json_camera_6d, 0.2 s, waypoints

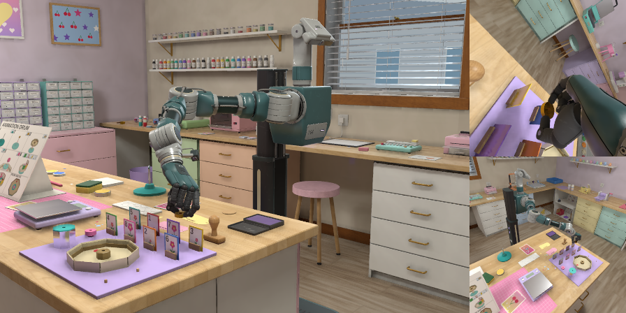R -142 156 1250, -20 98 -5, 72 11 -69, 13, tips 17 27 106, 17 66 108, 6 44 67, -9 41 60, -21 40 54. Base. Camera 459, 0 -99 -16
{"arm": {"position": [-0.142, 0.156, 1.250], "rotation": [0.667, 0.174, 0.724, 0.717, 0.111, -0.688], "gripper": 0.013, "thumb": [0.017, 0.027, 0.106], "index": [0.017, 0.066, 0.108], "middle": [0.006, 0.044, 0.067], "ring": [-0.009, 0.041, 0.060], "little": [-0.021, 0.040, 0.054]}, "base": [0.000, 0.000, 0.000]}

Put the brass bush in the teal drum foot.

{"arm": {"position": [-0.141, 0.153, 1.250], "rotation": [0.667, 0.178, 0.723, 0.718, 0.106, -0.688], "gripper": 0.010, "thumb": [0.017, 0.028, 0.106], "index": [0.018, 0.063, 0.106], "middle": [0.006, 0.043, 0.067], "ring": [-0.010, 0.040, 0.060], "little": [-0.021, 0.040, 0.054]}, "base": [0.000, 0.000, 0.000]}
